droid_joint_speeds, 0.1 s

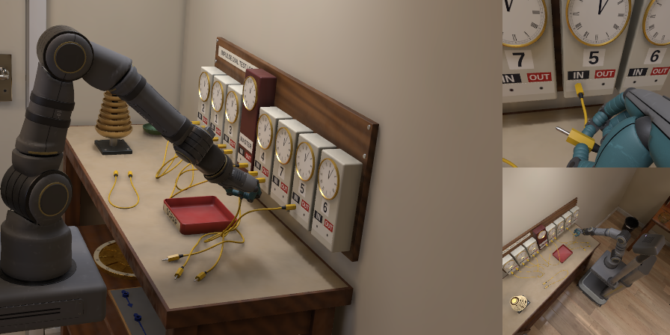R joints -26 4 -24 128 78 8 -26, 509 68 132, 26 56 -78, 84 -53 -9, 1, tips 15 29 89, 16 45 91, 5 38 52. Torso joints 533. Base. Camera -147 -1386 760, 39 86 -33, 92 -39 9

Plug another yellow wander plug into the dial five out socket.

[-1.38, 0.12, -1.32, 0.02, 0.00, -0.25, 0.38, 1.00, -0.001, -0.035, 0.030, -0.006, 0.025, 0.029, 0.000, 0.000, 0.000, 0.004, 0.000, 0.000, 0.00]
